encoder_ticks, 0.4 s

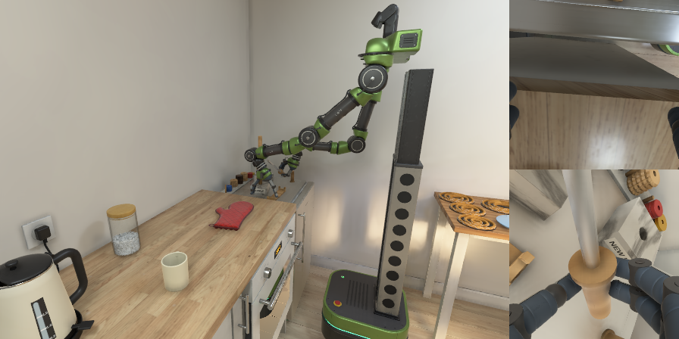R joints -13 5 89 9 -79 46, 607 -130 972, 70 -19 -69, 50 -56 66, 19, tips 0 -18 144, 12 18 146, -12 19 146. L joints 0 39 37 0 -116 0, 600 221 945, 0 0 -100, -100 0 0, 126, tips 0 75 145, 12 -74 147, -12 -74 147. Torso joints 816. Base. Camera 58 1584 1513, 39 -88 -28, -92 -40 -1
1898,2104,3063,2153,1149,2570,19,0,-18,144,12,18,146,-12,19,146,2048,2491,2468,2048,730,2048,126,0,75,145,12,-74,147,-12,-74,147,816,0,0,2048

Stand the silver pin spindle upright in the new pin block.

1979,2062,3094,2293,1315,2551,4,0,8,131,12,-2,137,-12,-3,137,2048,2491,2468,2048,730,2048,126,0,75,145,12,-74,147,-12,-74,147,816,0,0,2048
